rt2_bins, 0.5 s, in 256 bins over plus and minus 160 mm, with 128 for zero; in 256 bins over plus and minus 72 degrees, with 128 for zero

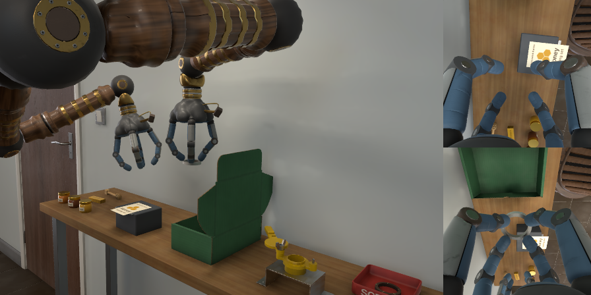R 553 281 1124, 0 0 -100, -87 49 0, 39, tips 0 -30 177, 31 0 177, 0 28 176, -30 -1 177. L 480 522 1065, 15 -23 -96, -42 -90 15, 69, tips 0 44 179, 44 0 178, 0 -44 178, -44 0 179. Base. Camera 26 -686 1317, 55 82 -15, 84 -55 3

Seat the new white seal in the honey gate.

0 161 55 190 128 128 126 224 128 131 126 124 128 126 128 124 125 132 127 126 128 128 128 128 128 128 165 128 128 128 128 128 128 128 128 128 128 128 128 128 128 128
